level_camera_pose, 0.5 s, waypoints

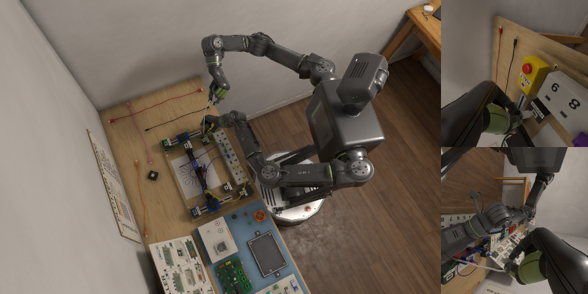R 2 1089 654, -44 64 -63, 82 0 -57, 0, tips 19 36 124, 18 57 125, 7 45 63, -10 43 56, -22 42 51. L -32 1341 625, -55 71 -44, 42 -22 -88, 0, tips 15 -39 125, 16 -53 126, 6 -44 69, -9 -40 61, -20 -39 55. Base. Camera 1424, 3 92 38, 100 -3 0
R501772414456564437582500443000t500500500i500500500m500500500r500500500l500500500 L492835406445571456542478412000t500500500i500500500m500500500r500500500l500500500 B500500500

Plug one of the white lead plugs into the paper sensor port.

R500773413t502522491i503477489m500500501 L492836405441570460543486411000t501489497i501509497m500499496r499499498l500499498
